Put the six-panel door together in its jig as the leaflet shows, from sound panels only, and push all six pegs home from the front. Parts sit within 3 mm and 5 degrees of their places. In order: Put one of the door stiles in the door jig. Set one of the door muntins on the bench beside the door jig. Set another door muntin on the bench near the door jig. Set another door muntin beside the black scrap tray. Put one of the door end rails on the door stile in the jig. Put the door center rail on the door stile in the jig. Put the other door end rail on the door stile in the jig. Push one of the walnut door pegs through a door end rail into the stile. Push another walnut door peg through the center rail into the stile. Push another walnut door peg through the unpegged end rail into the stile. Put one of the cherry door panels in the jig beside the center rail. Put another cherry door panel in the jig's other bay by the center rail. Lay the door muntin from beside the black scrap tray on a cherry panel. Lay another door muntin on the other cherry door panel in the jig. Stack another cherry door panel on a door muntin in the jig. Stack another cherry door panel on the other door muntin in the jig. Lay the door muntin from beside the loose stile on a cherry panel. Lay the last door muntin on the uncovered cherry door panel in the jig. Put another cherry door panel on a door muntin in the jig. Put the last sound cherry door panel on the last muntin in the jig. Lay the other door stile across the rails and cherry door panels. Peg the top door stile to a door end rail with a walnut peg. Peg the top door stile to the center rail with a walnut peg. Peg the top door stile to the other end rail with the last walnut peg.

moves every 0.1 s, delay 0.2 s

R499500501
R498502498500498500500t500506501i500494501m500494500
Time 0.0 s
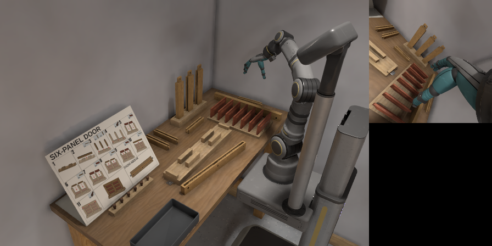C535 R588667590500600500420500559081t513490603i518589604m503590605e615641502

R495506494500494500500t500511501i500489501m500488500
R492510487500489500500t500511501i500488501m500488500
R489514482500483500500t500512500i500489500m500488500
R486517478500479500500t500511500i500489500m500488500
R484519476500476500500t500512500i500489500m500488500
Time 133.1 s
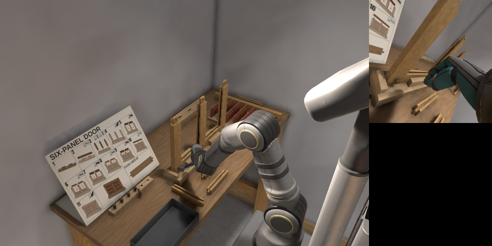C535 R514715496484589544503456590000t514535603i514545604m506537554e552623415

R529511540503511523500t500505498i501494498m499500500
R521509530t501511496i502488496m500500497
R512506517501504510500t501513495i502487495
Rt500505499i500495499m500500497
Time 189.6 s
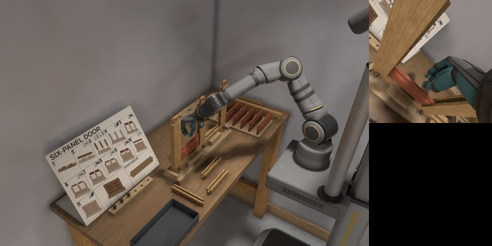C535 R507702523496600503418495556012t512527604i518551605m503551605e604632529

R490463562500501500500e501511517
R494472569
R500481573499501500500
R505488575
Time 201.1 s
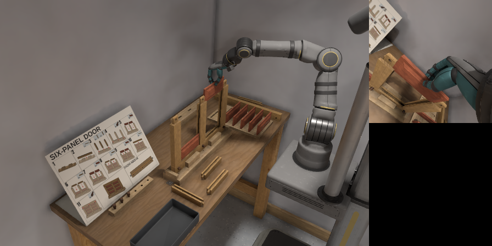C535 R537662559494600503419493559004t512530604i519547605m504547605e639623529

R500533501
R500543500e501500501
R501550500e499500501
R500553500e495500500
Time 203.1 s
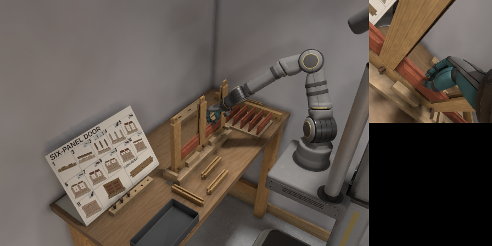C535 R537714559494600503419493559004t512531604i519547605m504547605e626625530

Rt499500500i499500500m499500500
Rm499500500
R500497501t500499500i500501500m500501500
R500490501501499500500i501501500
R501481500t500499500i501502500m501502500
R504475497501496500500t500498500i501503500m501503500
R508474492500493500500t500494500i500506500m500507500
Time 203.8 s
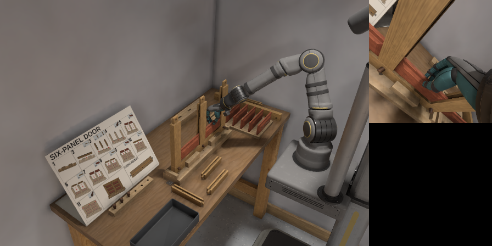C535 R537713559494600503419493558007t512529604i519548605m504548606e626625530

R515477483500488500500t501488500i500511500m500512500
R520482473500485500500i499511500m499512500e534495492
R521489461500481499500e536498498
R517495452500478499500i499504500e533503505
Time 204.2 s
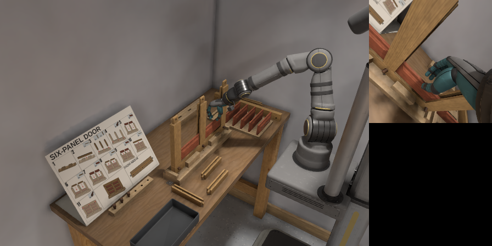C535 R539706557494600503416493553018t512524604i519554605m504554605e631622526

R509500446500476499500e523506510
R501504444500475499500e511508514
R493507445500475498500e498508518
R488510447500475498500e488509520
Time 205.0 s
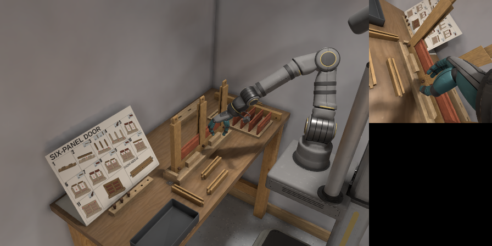C535 R540707524495600501400495505033t513516604i518562605m503563606e639624531

R474515456500475499500
R474516456500475499500
R473517457500475499500
R473518457500475499500
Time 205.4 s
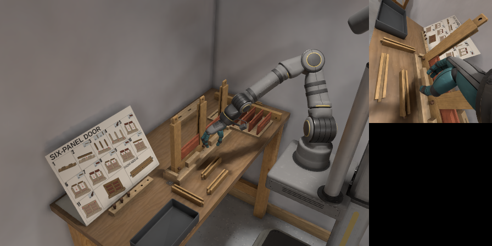C535 R532711510496600501403496478033t513516604i518562605m503563606e628630538

R472519457500475499500
R472520456500475499500e449546511
R471522456500475499500
R470524455500475499500
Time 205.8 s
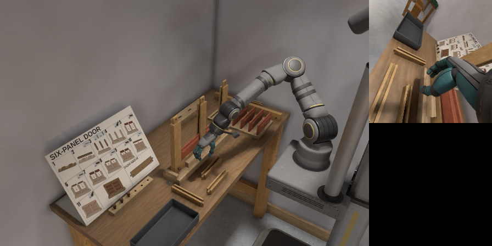C535 R524717497498600500412498453033t513516604i518562605m503563606e613640545

R470525454500475499500
R470526454500476499500
R474525458500479500500
R478523464500483500500
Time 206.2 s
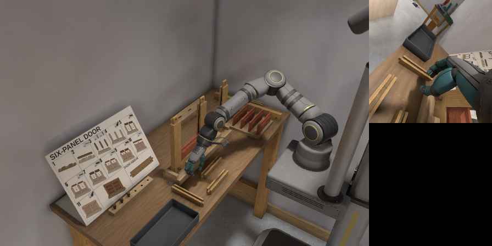C535 R515723485499600500426499433033t513516604i518562605m503563606e597655545

R485520474500488500500
R491516484
R496511492
R498505497500498501500
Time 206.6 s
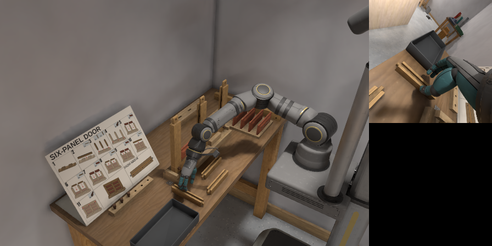C535 R507730473500600500441500419033t513516604i518562605m503563606e585667538

hold
hold
hold
hold
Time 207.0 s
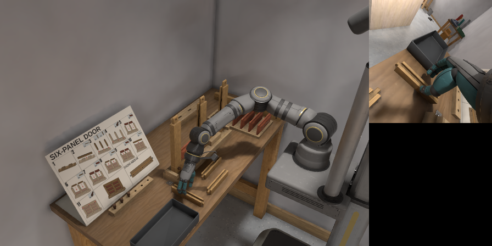C535 R506733470500600500444500417033t513516604i518562605m503563606e583670536

hold
R501499501
R501499502
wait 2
R501499501
hold
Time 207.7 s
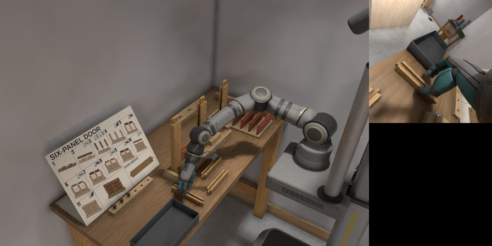C535 R506733471500600500444500417033t513516604i518562605m503563606e583670536

hold
R500507501
R500514502500498500500
R500520502e497515500
R500520502e498516501
R501514501e498510500
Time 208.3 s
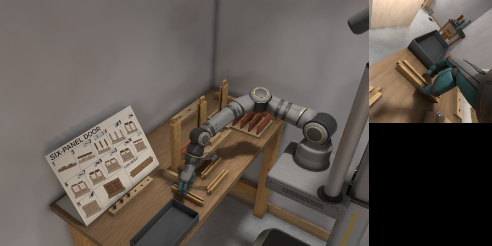C535 R506735471500600500444500417033t513516604i518562605m503563606e583670536

hold
hold
hold
R500500501
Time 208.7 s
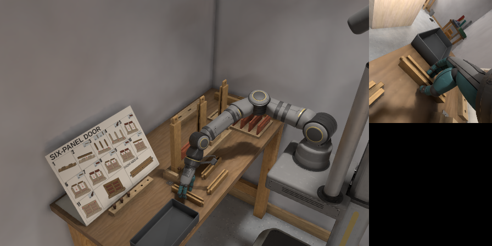C535 R506740471500600500445500416033t513516604i518562605m503563606e582674536

hold
Rt500504500i500493500m500494499
Rt501509501i500492501m500490500
Ri500492500
Rm500495500
Ri500497499
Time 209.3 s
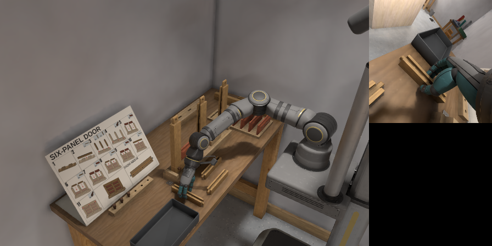C535 R506740471500600500445500416026t513519604i518557605m503558605e582674536

Rt500505499i499496499m500498499
Rt501508498i499495499m500497499
Rt500508497i499494499m500496499
Rt500508497i499493499
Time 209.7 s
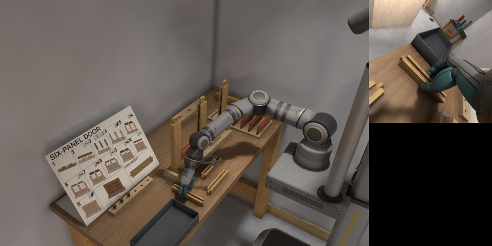C535 R506740471500600500445500416019t513523605i518555605m503554605e582674536

Rt500509497i500492498m500495499
Rt500511496i500492497m500495498
hold
hold
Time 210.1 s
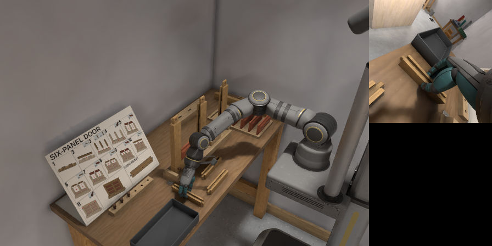C535 R506740471500600500445500416018t513523605i517554606m503553605e582674536

hold
hold
R501492500
R501483500
R501474501
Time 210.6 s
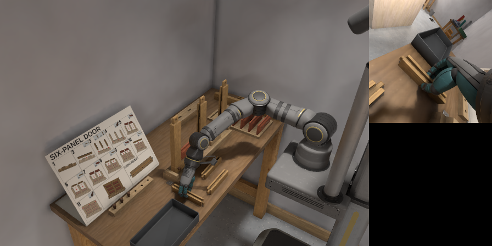C535 R506740471500600500445500416017t513523604i517553605m503552605e582674536

R500469501
R500470501
R501475501
R501483501
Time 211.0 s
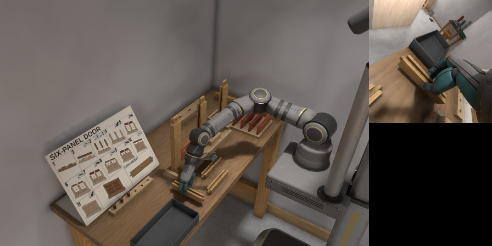C535 R506735471500600500445500416017t513523604i517553605m503552605e583671536

hold
hold
hold
hold
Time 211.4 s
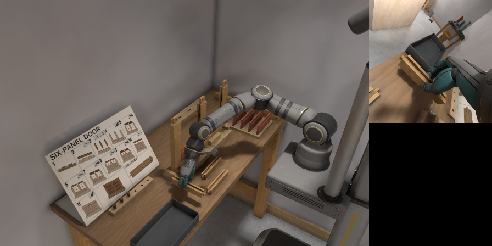C535 R506728471500600500445500416017t513523604i517553605m503552605e583668537

R501489500500504500500
R502477501500508500500e506483501
R503461502500514500500e511471501
R504450503500518500500
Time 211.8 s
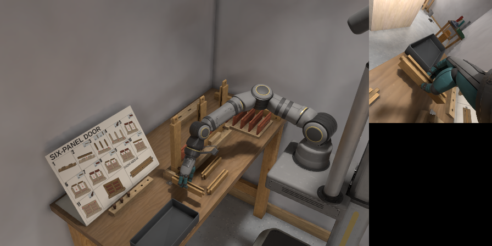C535 R506727471500600500445500417017t513523604i517553605m503552605e584667537

R505443505500522500500
R505440507500524500500
R505441508500525500500
R505442510500526500500e526456488
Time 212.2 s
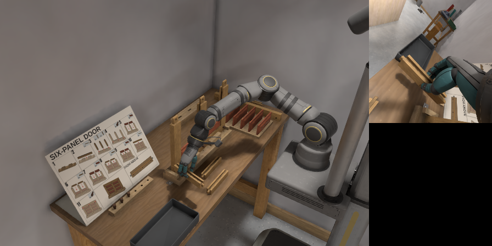C535 R507714472500600500431500427017t513523604i517553605m503552605e588657536

R505443512500526500500e526460486
R505445513500526501500e525463485
R504446515500526501500e525466483
R504448517500526501500e523470482
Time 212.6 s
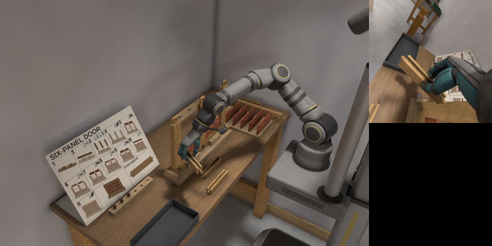C535 R508696475500600500414500449017t513523604i517553605m503552605e596642533

R503449520500526500500
R503450522500526500500
R502451526500526500500
R503453529500526500500
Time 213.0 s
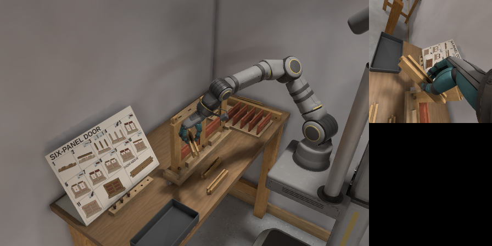C535 R510680479499600500403499475017t513523604i517553605m503552605e603632528

R502456533500527500500
R502459538500527500500
R500465544501526501500
R499471550501526501500e503496495
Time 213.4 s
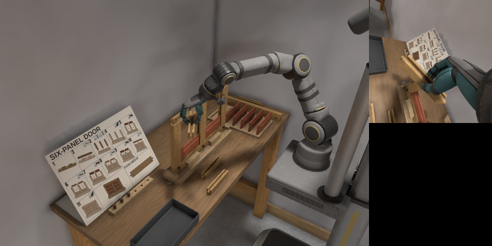C535 R510665488499600500400499503017t513523604i517553605m503552605e608627522

R498482555501526500500
R497494559500526500500
R496505556500523500500
R496513549501520500500
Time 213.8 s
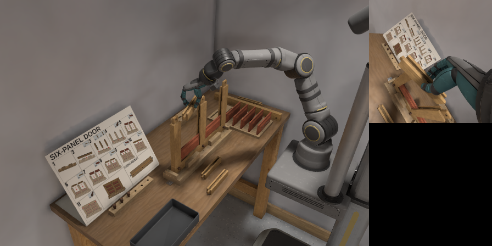C535 R510655504499600501406498534017t513523604i517553605m503552605e610625520

R497516536501514500500
R498516523501509500500
R499511512
R500506506
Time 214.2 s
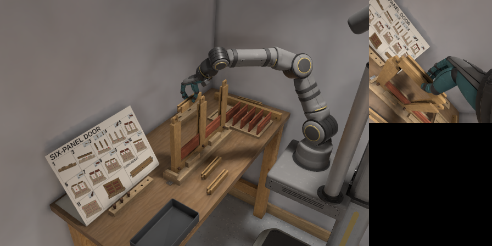C535 R509658518499600502414499551017t513523604i517553605m503552605e609626521

hold
hold
hold
R500502501502500499500
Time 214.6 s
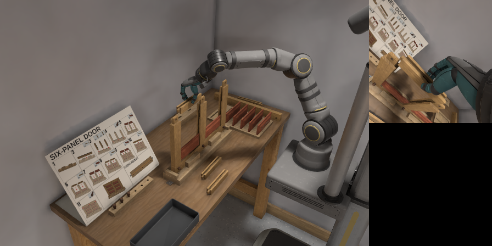C535 R509661521499600502416498555017t513523604i517553605m503552605e609626521

R500505501504500497500
R500510501
R500513501
R500515501
R500515500
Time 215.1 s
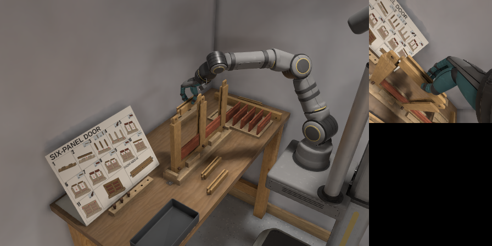C535 R509662521501600505416498555017t513523604i517553605m503552605e608626521

R500514500
R500513501
R501512501499500501500e501502505
R501512502498500502500e503501506
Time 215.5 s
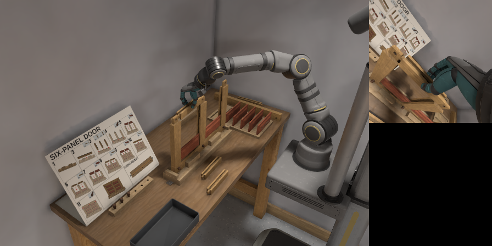C535 R509667521502600506416498555017t513523604i517553605m503552605e608626521

R501512502497500502500
R502511503496500502500
R501508502
hold
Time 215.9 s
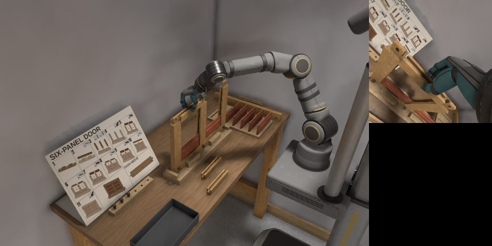C535 R509671521501600504416498555017t513523604i517553605m503552605e609627523

R501501501499500501500
hold
hold
hold
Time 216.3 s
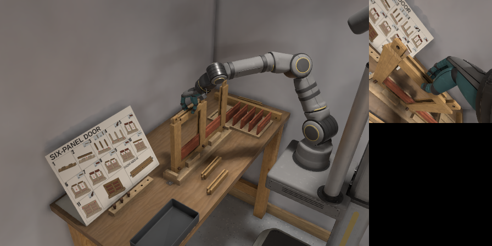C535 R509673521499600502416498555017t513523604i517553605m503553605e610626523

R500509501
R500519501
R500533501
R500543501
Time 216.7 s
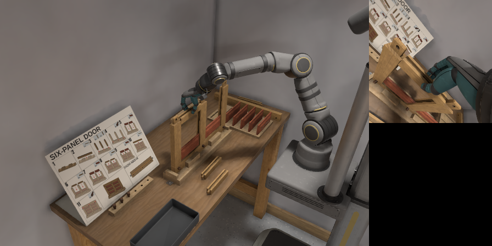C535 R509674521499600502416498555017t513523604i517553605m503553605e610626523

R501551501
R501554501
R501553500e488509507
R501550500e487511507
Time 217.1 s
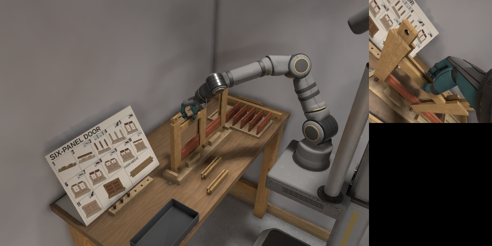C535 R509684521499600502416498555017t513523604i517553605m503553605e609627524

R501542500
R501533501
R501524501
R501518500
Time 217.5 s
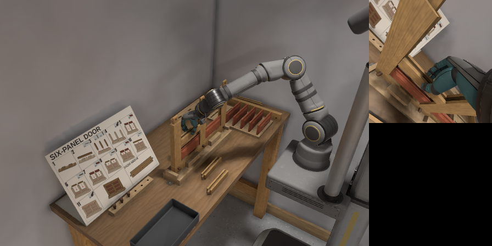C535 R509702521499600502416498555017t513523604i517553605m503553605e605630526

R500512501
hold
hold
hold
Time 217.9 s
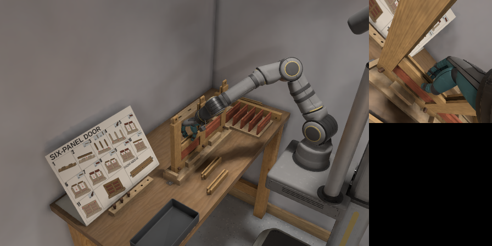C535 R509708521499600502416498555017t513523604i517553605m503553605e603632526

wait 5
Rt499501500i500501500m500501500
R501498501t499500500i500499500m500499500
R501491501t500499500i500501500m500501500
R501484500t500499500i500501500m500501500
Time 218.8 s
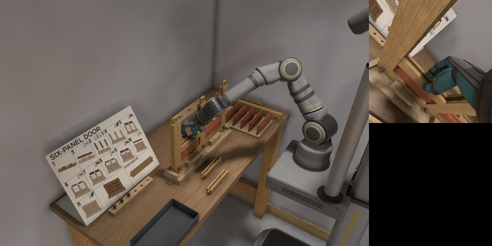C535 R509709521499600502416498555019t513522604i517554605m503553605e603632527

R503480497t500498500i500502500m500502500
R507481493t500497500i500503500m500503500
R515483485t500495500i500507500m500508500
R524487476
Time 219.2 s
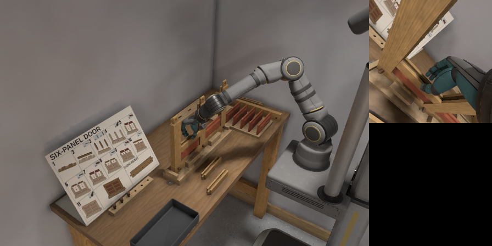C535 R509705521499600502416498555022t513520604i517555605m503555605e604631526

R532494467i500505500e520482482
R536504463
R538518461499500499500
R538530462
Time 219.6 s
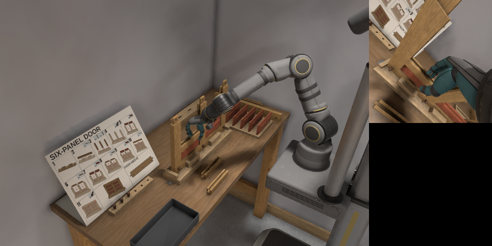C535 R516701513498600502416498555033t513516604i518562605m503562605e609626522

R536541465
R534548468499500499500
R531552472
R529552474499500499500e475512502
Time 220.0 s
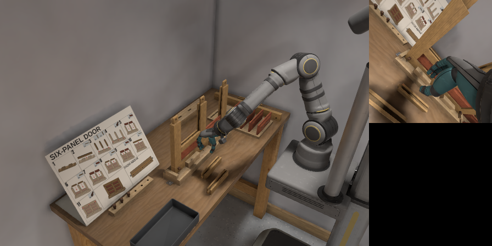C535 R527710501499600501416498555034t513516604i518562605m503562605e613622515

R526547478
R522539482
R515530488
R509522493
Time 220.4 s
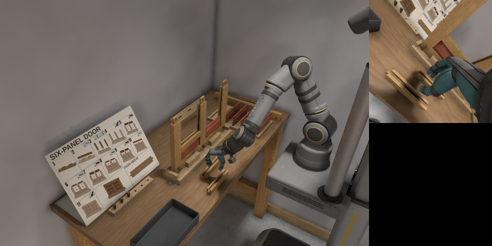C535 R536726493500600501417499555034t513516604i518562605m503562605e606625515

R505514497
hold
hold
hold
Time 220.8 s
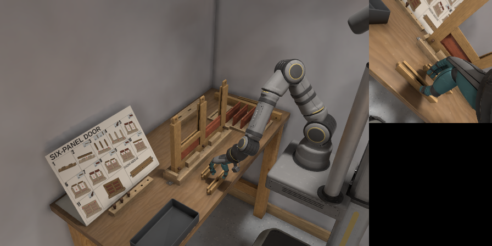C535 R539733490500600500416499555034t513516604i518562605m503562605e601628515

hold
R499507502
R498514503
R498519502
R499519502
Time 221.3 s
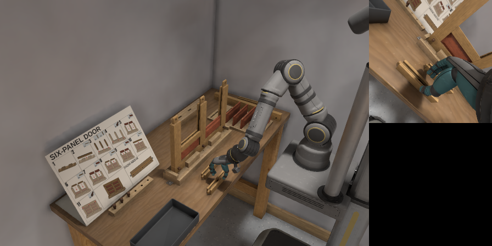C535 R539734490500600500416499555034t513516604i518562605m503562605e600629515

R500514501
hold
hold
hold
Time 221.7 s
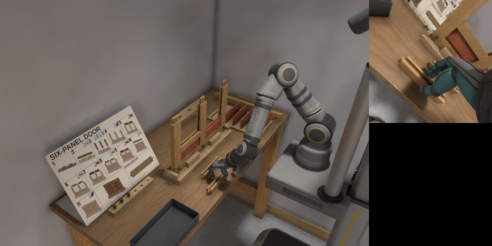C535 R539739490500600500416500555034t513516604i518562605m503562605e596633517

hold
Rt501506500i500494500m500494500
Rt501509500i500491500m500491500
hold
hold
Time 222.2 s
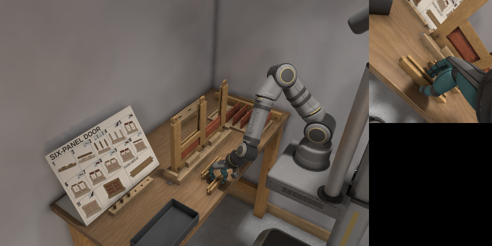C535 R539740491500600500416500555032t513517604i518562605m503561605e595633517

Rt500504501i500497500
Rt500506500i500496499m501497499
Rt500508500i500494499m501496499
Rt500510498i500493498
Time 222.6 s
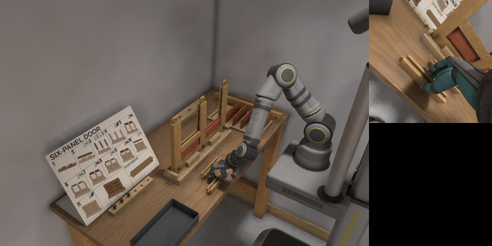C535 R539740491500600500416499555019t514523605i518555606m503555606e595633517

Rt500511497i500492498m501495498
Rt500510497
hold
hold
hold
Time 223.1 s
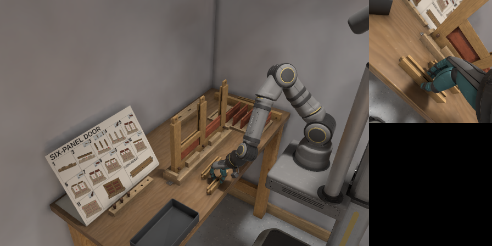C535 R539740491500600500416500555018t514524605i518554606m504554605e595633517

R500492501
R500484501
R500474501
R501469501
R500470500
